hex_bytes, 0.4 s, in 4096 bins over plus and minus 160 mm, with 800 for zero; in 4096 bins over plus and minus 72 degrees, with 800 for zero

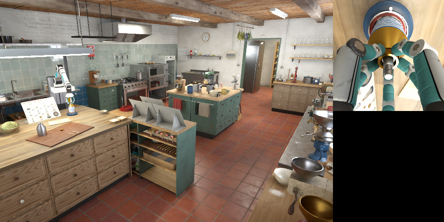R -1392 801 2994, 0 100 0, 0 0 -100, 26, tips 0 -22 146, 20 -7 146, 12 17 146, -12 16 146, -21 -7 146. Base. Camera 975, 0 30 96, 100 0 0

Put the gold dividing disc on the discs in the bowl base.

800800800800800800C9F7F373284C8B17BA84387589F8477678DE8757607DE834800800800
